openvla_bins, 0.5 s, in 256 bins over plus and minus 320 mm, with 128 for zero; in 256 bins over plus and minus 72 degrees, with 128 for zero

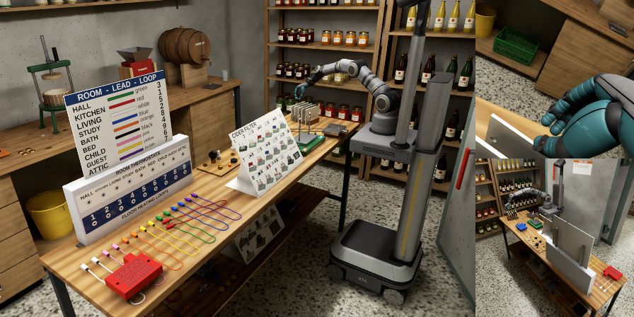R 395 -395 2321, -21 96 20, -69 -29 66, 11, tips 13 27 104, 18 51 105, 3 51 105. Base. Camera 823, -4 -90 -44

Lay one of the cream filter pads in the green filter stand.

128 130 130 128 129 128 34 128 128 128 128 128 128 128 128 128 128 128 128
